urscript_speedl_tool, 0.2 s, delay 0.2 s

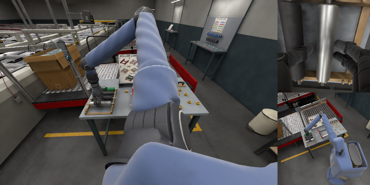R -332 606 659, 1 100 2, 5 2 -100, 47, tips 0 -36 176, 15 34 178, -15 34 178. Base. Head -74 37. Camera 653, 0 60 80, 100 0 0

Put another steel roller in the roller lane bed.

speedl(in_tool([0.000, 0.000, 0.000, 0.00, 0.00, 0.00]), a=5)
rq_move(182)
set_thumb([0.000, 0.017, 0.005])
set_index([0.000, -0.017, 0.001])
set_middle([0.000, -0.021, 0.000])
set_base([0.000, 0.000, 0.00])
set_head([0.00, 0.00])
